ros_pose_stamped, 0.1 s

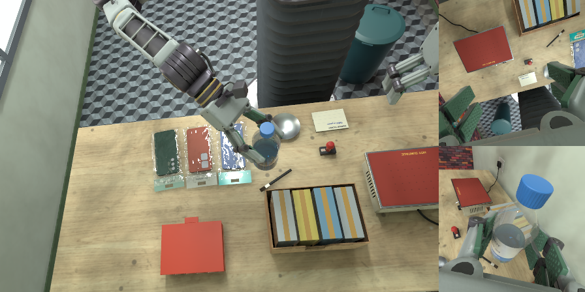R 626 -218 314, 55 64 -54, 76 -65 0, 59. L 584 85 396, 0 0 -100, 0 -100 0, 112. Camera 896 -257 897, -43 -9 -90, 5 99 -12
right_pose: {position: {x: 0.6261, y: -0.2181, z: 0.3136}, orientation: {x: -0.797, y: -0.369, z: -0.434, w: 0.199}}
right_gripper: {position: 0.0588}
left_pose: {position: {x: 0.5842, y: 0.0849, z: 0.3959}, orientation: {x: -1.000, y: 0.000, z: 0.001, w: 0.001}}
left_gripper: {position: 0.1120}

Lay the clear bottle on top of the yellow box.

right_pose: {position: {x: 0.6268, y: -0.2170, z: 0.3145}, orientation: {x: -0.797, y: -0.369, z: -0.435, w: 0.199}}
right_gripper: {position: 0.0490}
left_pose: {position: {x: 0.5841, y: 0.0849, z: 0.3959}, orientation: {x: -1.000, y: 0.000, z: 0.000, w: 0.001}}
